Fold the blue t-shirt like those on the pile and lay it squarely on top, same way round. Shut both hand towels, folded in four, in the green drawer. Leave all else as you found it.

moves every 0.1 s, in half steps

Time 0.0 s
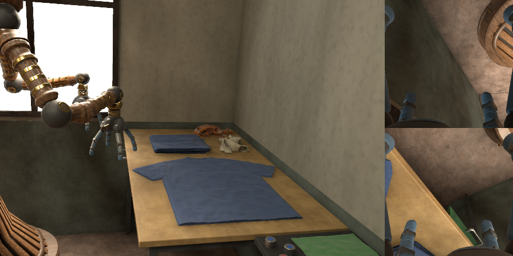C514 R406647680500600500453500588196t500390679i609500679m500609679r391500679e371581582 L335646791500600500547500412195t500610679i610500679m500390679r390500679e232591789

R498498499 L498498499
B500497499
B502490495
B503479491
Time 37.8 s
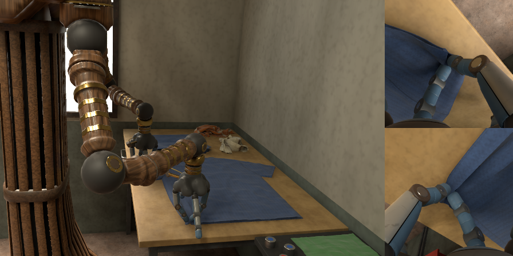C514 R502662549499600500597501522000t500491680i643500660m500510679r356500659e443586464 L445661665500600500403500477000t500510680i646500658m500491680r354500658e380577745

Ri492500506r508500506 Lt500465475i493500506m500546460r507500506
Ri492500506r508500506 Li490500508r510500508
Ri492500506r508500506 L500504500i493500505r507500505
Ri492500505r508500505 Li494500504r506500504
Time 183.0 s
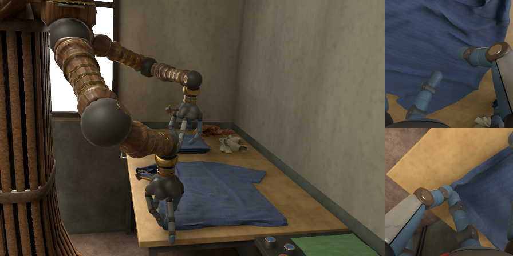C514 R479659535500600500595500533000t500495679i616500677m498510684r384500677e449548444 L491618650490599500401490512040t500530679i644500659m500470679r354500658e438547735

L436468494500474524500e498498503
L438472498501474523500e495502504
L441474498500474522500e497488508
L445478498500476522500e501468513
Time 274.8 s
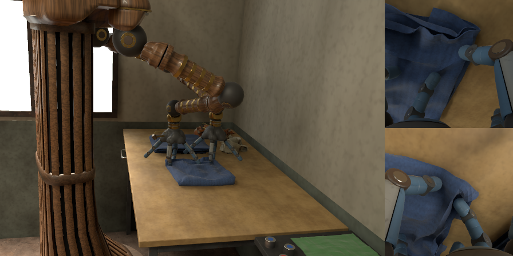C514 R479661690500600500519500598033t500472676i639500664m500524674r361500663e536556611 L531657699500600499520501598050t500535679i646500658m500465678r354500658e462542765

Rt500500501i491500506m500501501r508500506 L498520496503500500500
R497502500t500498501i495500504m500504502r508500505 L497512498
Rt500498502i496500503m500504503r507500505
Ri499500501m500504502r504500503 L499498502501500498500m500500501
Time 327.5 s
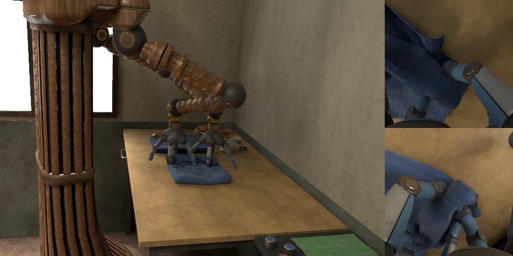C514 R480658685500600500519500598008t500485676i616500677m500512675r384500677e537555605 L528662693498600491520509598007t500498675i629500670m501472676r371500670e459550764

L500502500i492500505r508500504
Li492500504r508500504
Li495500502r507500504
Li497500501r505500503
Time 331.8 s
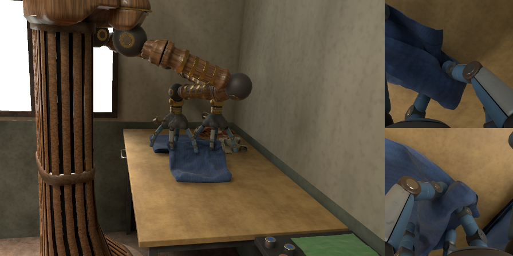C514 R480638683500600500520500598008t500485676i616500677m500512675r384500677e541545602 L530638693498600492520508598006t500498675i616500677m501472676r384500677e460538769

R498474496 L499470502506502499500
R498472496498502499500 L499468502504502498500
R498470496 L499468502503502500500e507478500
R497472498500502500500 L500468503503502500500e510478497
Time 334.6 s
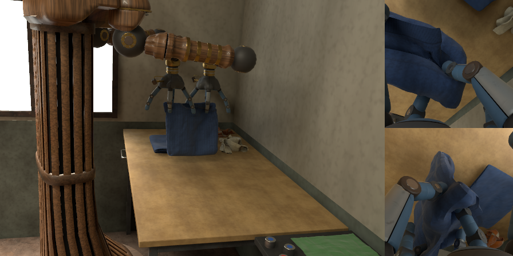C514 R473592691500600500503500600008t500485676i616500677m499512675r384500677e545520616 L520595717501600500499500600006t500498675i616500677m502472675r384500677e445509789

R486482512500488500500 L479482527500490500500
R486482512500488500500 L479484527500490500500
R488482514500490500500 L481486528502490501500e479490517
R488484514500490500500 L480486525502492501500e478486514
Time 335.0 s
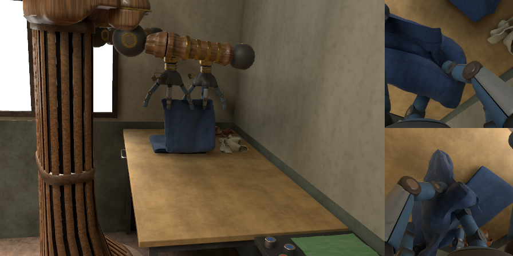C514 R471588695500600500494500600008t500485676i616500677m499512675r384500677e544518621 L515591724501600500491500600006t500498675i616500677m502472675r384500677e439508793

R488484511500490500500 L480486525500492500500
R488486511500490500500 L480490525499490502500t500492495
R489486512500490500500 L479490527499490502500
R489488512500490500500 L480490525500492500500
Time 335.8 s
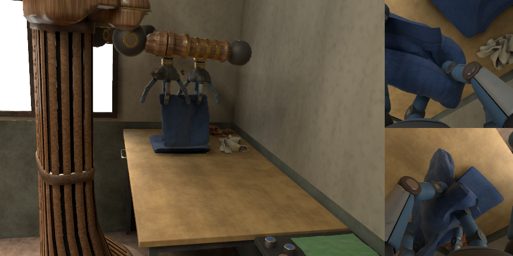C514 R466584700501600500480500598008t500485676i616500677m499512675r384500677e542514630 L507588735500600500479500598006t500498675i616500677m503472675r384500677e427504801

R489494509500492500500e499494512 L483496517500494500500
L490496510
hold
R500494497502500501500
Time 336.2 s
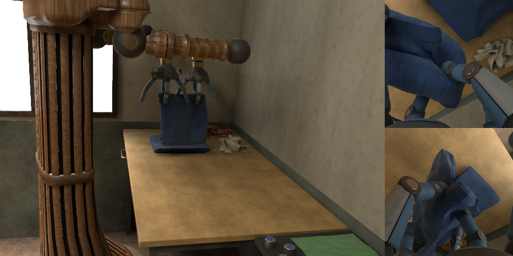C514 R465583702501600500476500597008t500485676i616500677m498512675r385500677e541513632 L505588738501600500476500597006t500498675i616500677m503472675r384500677e423504802

hold
hold
R500500497
R500500497 L500498497
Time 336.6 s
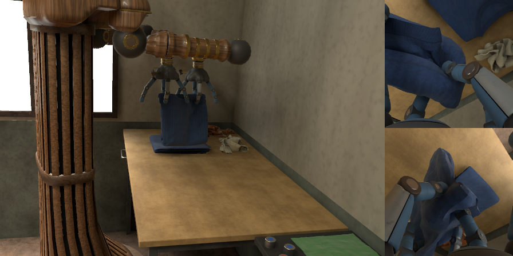C514 R465583702500600500476500597008t500485676i616500677m498512675r385500677e541514632 L505588738500600500476500597006t500498675i616500677m503472675r384500677e423504802

R501500496
L501496496
hold
hold
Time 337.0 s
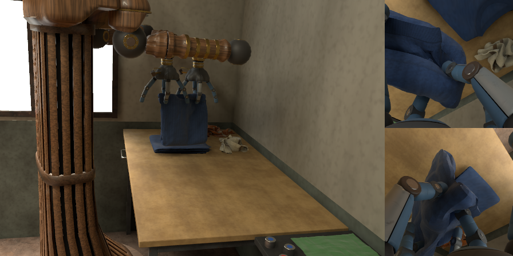C514 R465583702500600500476500597008t500485676i616500677m498512675r385500677e541514631 L505588738500600500476500597006t500498675i616500677m503472675r384500677e424504802

R498498496
hold
hold
hold
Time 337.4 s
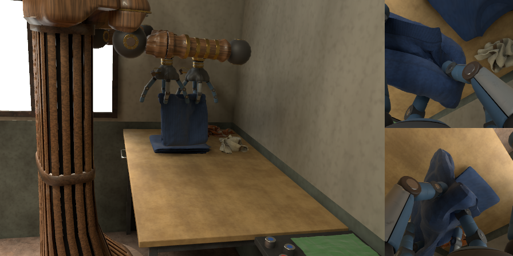C514 R465583702500600500476500597008t500485676i616500677m498512675r385500677e541514631 L505588738500600500476500597006t500498675i616500677m503472675r384500677e424504802

hold
hold
hold
hold
R497498500500496500500 L490496508500496500500
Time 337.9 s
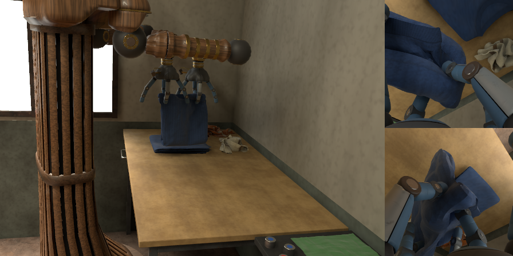C514 R465583702500600500476500597008t500485676i616500677m498512675r385500677e541514631 L505588738500600500476500597006t500498675i616500677m503472675r384500677e424504802

R495498504500492500500 L483494517500492500500
R493498507500490500500 L478494521500490500500m497512495
R490500508500488500500 L477494523500488500500
R493500507500488500500 L477494523500488500500
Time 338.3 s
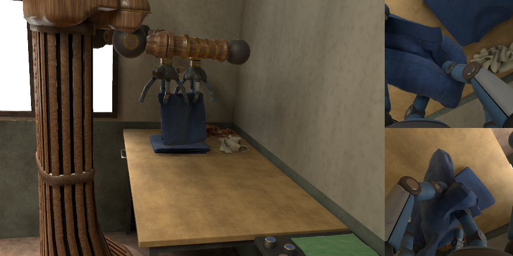C514 R464583704500600500469500595008t500485676i616500677m498512675r385500677e541514633 L501587743500600500469501595006t500498675i616500677m503472676r384500677e418504805

R493498507500488500500 L477494523502488501500t500492496
R494498508500488500500 L477494523502488501500e474490509
R494498508500488500500 L476494524500488500500t500491496m497513495
R493498507500488500500 L474494523500488500500m497513494
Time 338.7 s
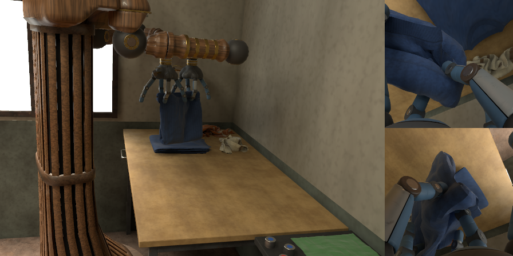C514 R463583706500600500461500592008t500485676i616500677m498512675r385500677e540514636 L496586749500600500461500592006t500497676i616500677m503472676r384500677e410503807

R491498509501488498500 L471494524500486500500
R491498509501486498500 L471496524500486500500t500491495m497514493
R493498510500486500500 L471496524500486500500
R493500510500486500500 L471494524502486501500t500491495
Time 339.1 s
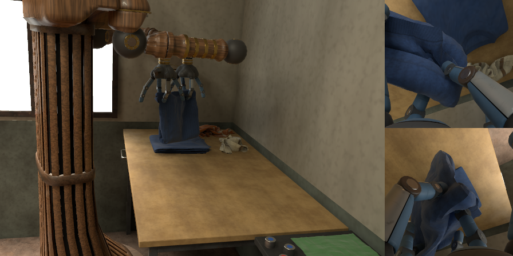C514 R462583709500600500451500587008t500485676i616500677m498512675r385500677e538514639 L490586755501600500451500587005t500497677i616500677m503472677r384500677e402503810

R493500510500486500500 L471494524502486501500t500491495e465492508
R493498510500486500500e495494511 L470496525500486500500e461492507
R492498511500486500500 L468496524500484500500
R492498511500484500500 L467496523500484500500t500491495m497515493
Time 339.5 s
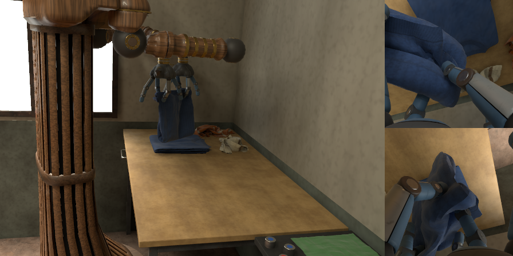C514 R460583712500600499442501582008t500485676i616500677m498512675r385500677e537513643 L483585761501600500442500581005t500496677i616500677m503472677r384500677e393501811

R492500511502484501500 L467496523499486502500
R492498511502486501500 L470496523500486503500
R492498511500486500500 L471496521502484501500
R494498513501484498500 L468496521500484500500
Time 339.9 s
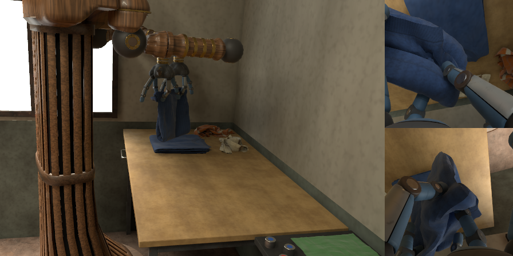C514 R459584715500600500434500575008t500485676i616500677m498512675r385500677e535513645 L477585765500600500434500575005t500496677i616500677m503472677r384500677e384501812

R492500511501484498500 L468496521500484500500e459496503
R492500511500484500500 L468498521500484500500e463494501
R494500513500484500500 L467498519500484500500
R494500513500486500500 L466500518502484501500
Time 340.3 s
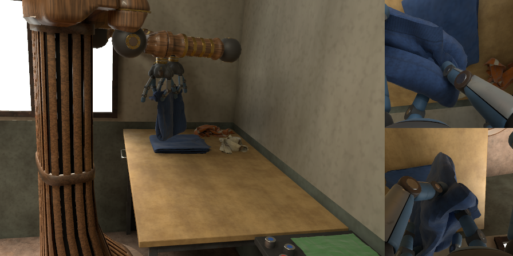C514 R457584719500600499424501565007t500485676i616500677m498512675r385500677e534513649 L469585771500600500424500565005t500496677i616500677m503472677r384500677e374500812

R492500511502486501500 L467498519502484501500
R494502513502484501500 L469498517500486500500
R495504511501484498500 L468500514500486500500
R495504511501486498500 L465500515500484500500
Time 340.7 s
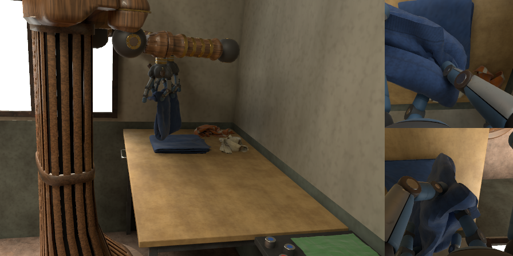C514 R456585722500600500417500556007t500485676i616500677m498512675r385500677e532514651 L462585776500600500417500556005t500496677i616500677m504472677r384500677e366500812

R494504513500486500500 L465500515500484500500
R494504513500484500500e490498515 L468500514500486500500e467494494
R495504511501486498500e494496513 L469500513500486500500e467492494
R496504512503486500500e493500510 L468500511502486501500e467498494
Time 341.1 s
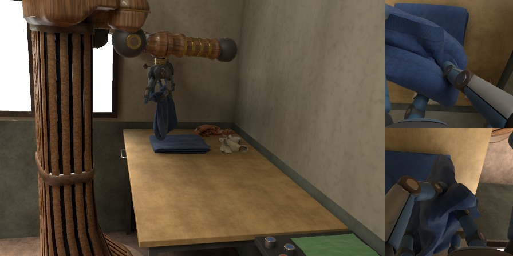C514 R455586726501600500411501546007t500485676i616500677m498512675r385500677e530514654 L455585780500600500411500546004t500496677i616500677m504472677r384500677e357499810

R495506511502486501500 L469502510500486500500t500491495
R495506511500486500500 L470502511500486500500
R495508511500486500500 L470502508500486500500
R496506509500488500500 L470500508500486500500
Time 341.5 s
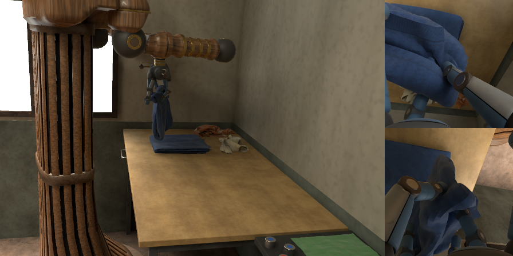C514 R454588729500600500407500536007t500485676i616500677m498512675r385500677e529515657 L448586782500600500407500536004t500495677i616500677m504472677r384500677e349500809

R498506510500488500500 L473500508500488500500
R496506509501488498500 L474502506502488501500
R496506509501488498500 L474502506502488501500
R497504508502490501500 L474502506500490500500
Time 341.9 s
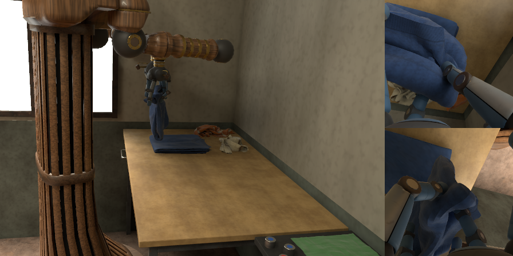C514 R454590732501600500404501527007t500485676i616500677m498512675r385500677e527516659 L443587785500600501404500527004t500496677i616500677m504472677r384500677e343500807

R497504508502490501500 L473502503500490500500
R497504508500490500500 L476502503500490500500
R495504507500490500500 L479502502500490500500
R498502503 L486500500
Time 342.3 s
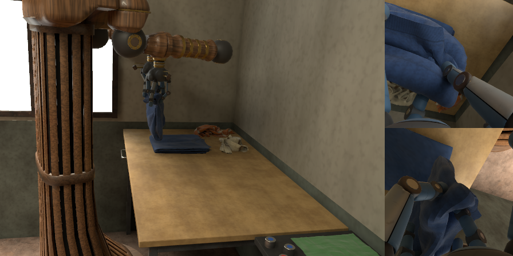C514 R453591734500600500402500520007t500485676i616500677m498512675r385500677e526517660 L438588786500600500402500520004t500496677i616500677m504472677r384500677e337501805

R498500499
hold
hold
hold
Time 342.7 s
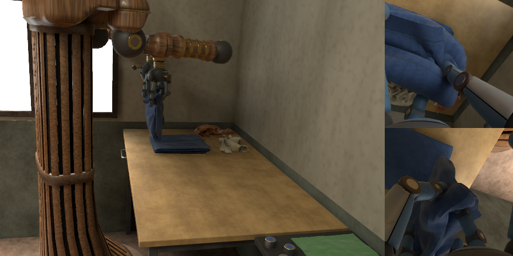C514 R453591735500600500402500519007t500485676i616500677m498512675r385500677e526517660 L437588786500600500402500519004t500496677i616500677m504472677r384500677e336501805

hold
hold
hold
R498496496
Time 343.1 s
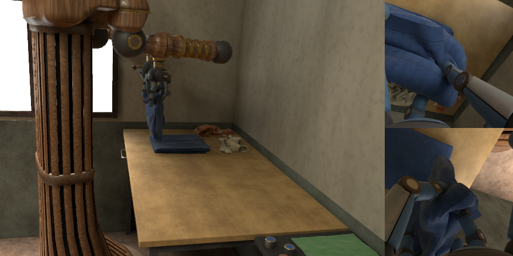C514 R453591735500600500402500520007t500485676i616500677m498512675r385500677e526517660 L437588786500600500402500519004t500496677i616500677m504472677r384500677e336501805

hold
hold
hold
hold
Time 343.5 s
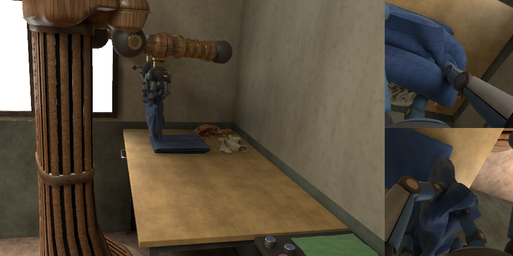C514 R453591735500600500402500520007t500485676i616500677m498512675r385500677e526517661 L437588786500600500402500519004t500496677i616500677m504472677r384500677e336501805

hold
hold
hold
R499504492 L497502493e502498501
R495510487 L495508487
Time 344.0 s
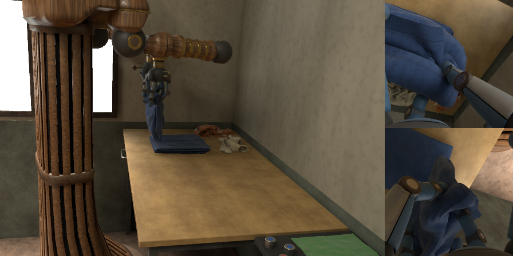C514 R453591734500600500402500520007t500485676i616500677m498512675r385500677e526517660 L437589786500600500402500519004t500496677i616500677m504472677r384500677e336501805

R496512485 L496510485
R498510486 L496510485
R498510486 L498510486
R498512486 L499510487
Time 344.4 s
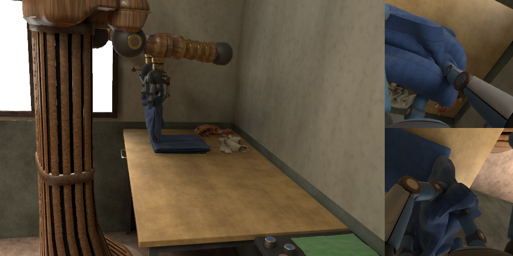C514 R452594732500600500402500520007t500485676i616500677m498512675r385500677e527519659 L436591783500600500402500519004t500496677i616500677m504472677r384500677e336502805

R501512488e502502497 L499510487
R502512490 L501508488
R502510490 L500508490
R500510490 L501510491
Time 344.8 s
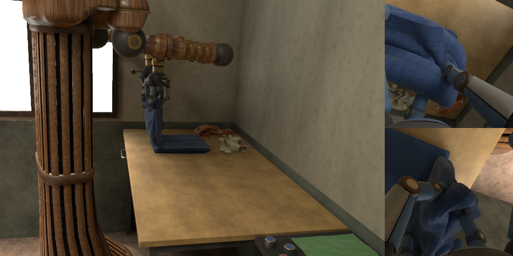C514 R452597730500600500402500520007t500485676i616500677m498512675r385500677e528520658 L436594781500600500402500519004t500496677i616500677m504472677r384500677e337504805

R501510491 L503510492
R503512492 L506508495
R505512493 L510508497499500502500
R508510496502500501500 L513508499500500503500
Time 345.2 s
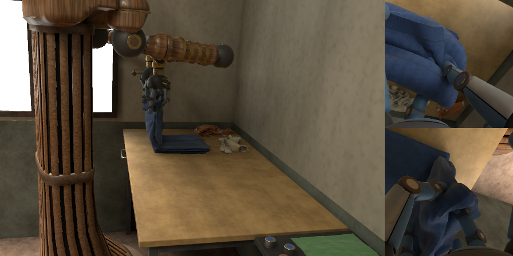C514 R453600729500600500402500520007t500485676i616500677m498512675r385500677e528521657 L438597780499600500402499519004t500496677i616500677m504472677r384500677e340506806

R513508499 L516508501
R517508500500500503500 L519508504502498501500
R520508502 L519508504500498503500
R519508504500500503500 L519508504
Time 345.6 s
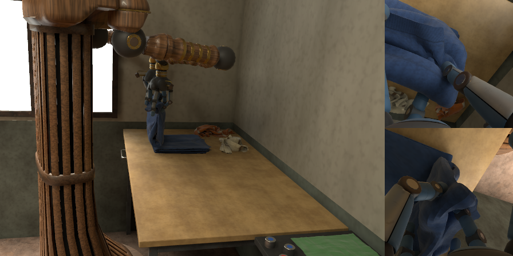C514 R456602730498600500402498520007t500485676i616500677m498512675r385500677e530523654 L441599782498600500402498519004t500496677i616500677m504472677r384500677e346507808

R519508504 L518510503502500501500
R518510503502500501500 L516510501502500501500e531504507
R516510501503500502500 L516508501500500503500e534500507
R516510501502500504500 L518508503500500503500
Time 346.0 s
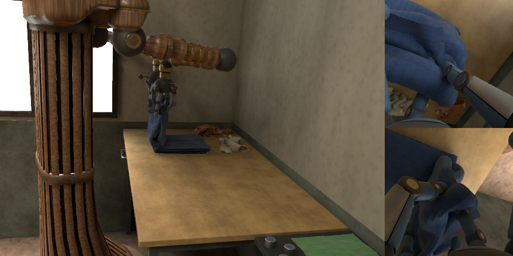C514 R461604732496600501402496519007t500485676i616500677m498512675r385500677e531525651 L446602783495600501402495519004t500496677i616500677m504472677r384500677e351508810

R516510501 L518510503500500503500
R518508503500500503500 L517508504502500504500
R516510501502500504500 L515510503
R516510501502500504500e505506489 L515510503502500501500
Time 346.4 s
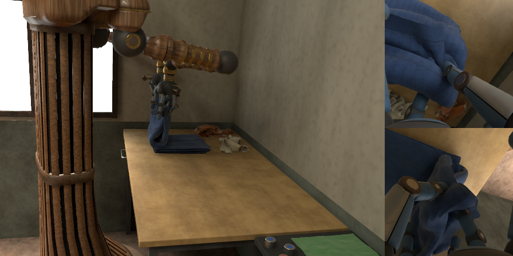C514 R465607733493600502402493519007t500485676i616500677m498512675r385500677e532527649 L450604784493600501402493519004t500496677i616500677m504472677r384500677e357510811

R516510501500500503500 L516508501500500503500
R516510501500500503500 L517508504502500504500
R515510503502500504500 L517510504502500504500
R517510504502500504500 L516510501
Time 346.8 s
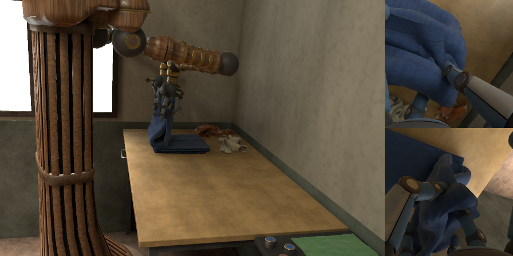C514 R468610734491600502402490519007t500485676i616500677m498512675r385500677e533529646 L453607786490599502402490519004t500496677i616500677m504472677r384500677e363511812

R518510503500500503500 L516510501500500503500
R516510501500500503500 L516510501502500504500
R513510502502500504500 L515510503
R513512502 L515510503500500503500
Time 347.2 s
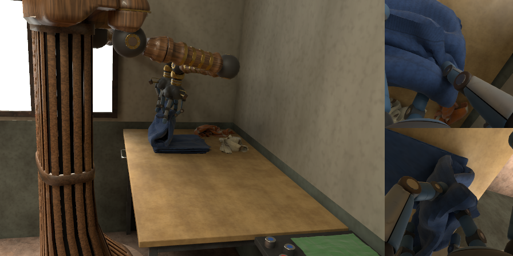C514 R472612735488599503403488519007t500485676i616500677m498512675r385500677e534531644 L457610787488599502403487519004t500496677i616500677m504472677r384500677e369513812

R513512502500500503500 L515510503500500503500
R513510502500500503500 L513510502502500504500
R515510503502500504500 L513512502e532504500
R513510502502500504500 L513512502500500503500
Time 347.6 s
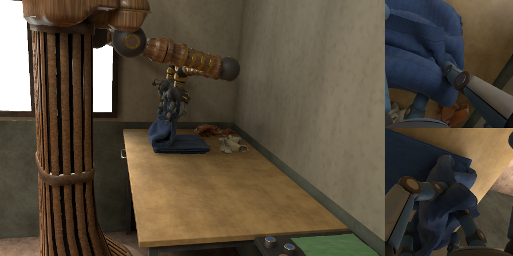C514 R475615736485599503403485519007t500485676i616500677m498512675r385500677e534534642 L460613788485599503403484519004t500496677i616500677m504472677r384500677e374514812

R512510501 L513510502500500503500
R512510501500500503500 L510510502502500504500
R512512501502500504500e501506496 L510510502
R512512501502500504500 L512510501502500501500
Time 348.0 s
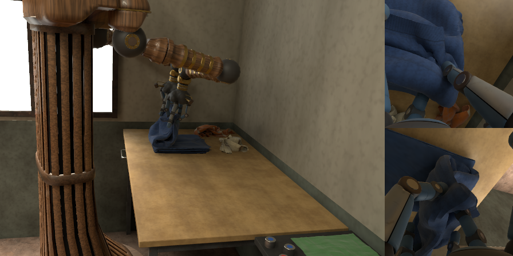C514 R477618737483598503403483519008t500485676i616500677m498512675r385500677e534536641 L463615789482598503403482519004t500496677i616500677m504472677r384500677e379515812

R512510501 L512510501500500503500
R512510501500500503500m502488493 L510510502502500504500
R510510502500500503500 L512510501
R510508502500500503500 L512510501502500501500
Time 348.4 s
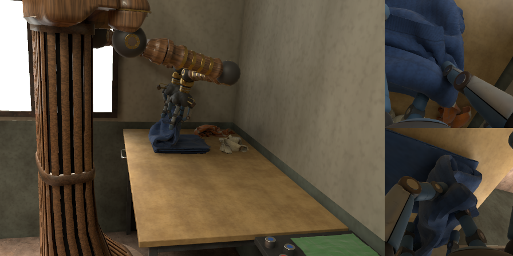C514 R480621738480598504404480519008t500485676i616500677m498512675r385500677e534537640 L466618790480598504404480519004t500496677i616500677m504472677r384500677e384517812

R509508501502500504500 L510508502500500503500
R510510500 L509508501500500503500
R510510500 L509508501
R507508500500500503500 L507508500502500501500
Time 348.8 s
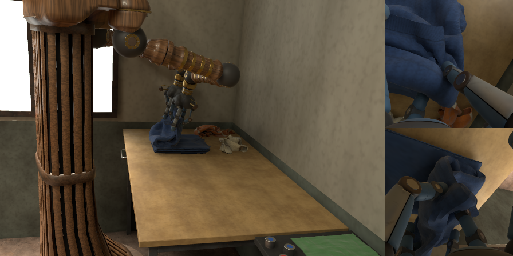C514 R483623739478598504404478518008t500485676i616500677m498512675r385500677e534540639 L468621791478597504404478519004t500496677i616500677m504472677r384500677e387519812

R506508502 L507508500502500504500
R507508500502502501500 L507508500
hold
R500500497502500501500 L500500497
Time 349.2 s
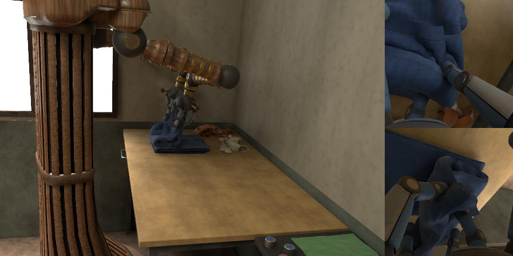C514 R484625740477597505405476519008t500485676i616500677m498512675r385500677e534541638 L470623791476597505405476519004t500496677i616500677m504472677r384500677e390520811

hold
R500498497 L498498499
hold
hold
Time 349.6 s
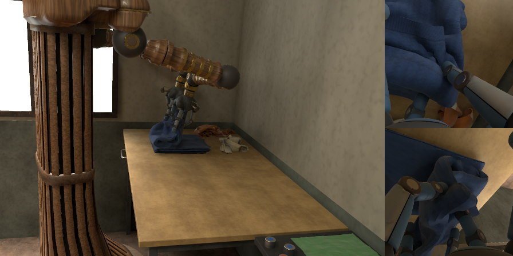C514 R484625740476597505405476519008t500485676i616500677m498512675r385500677e534541638 L470623792476597505405476519004t500496677i616500677m504472677r384500677e390520811

hold
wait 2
R502502497 L503500500
R507504500499500502500 L507504500500500503500
R509506501500500503500 L509508501
